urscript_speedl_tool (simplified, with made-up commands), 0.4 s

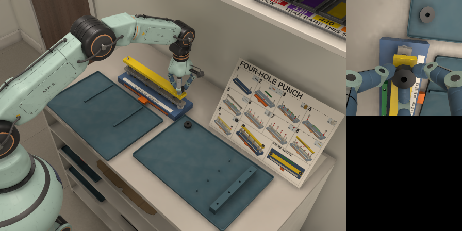R 25 986 1082, 0 100 0, -93 0 -38, 25, tips 0 -21 147, 18 10 146, -18 10 147. Base. Camera 1125, 0 73 69, 100 0 0

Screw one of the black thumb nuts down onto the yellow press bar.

speedl(in_tool([0.000, -0.001, 0.013, 0.00, 0.00, 0.00]), a=5)
rq_move(236)
set_thumb([0.000, 0.000, 0.000])
set_index([-0.002, -0.006, -0.004])
set_middle([0.003, -0.004, -0.004])
set_base([0.000, 0.000, 0.000])
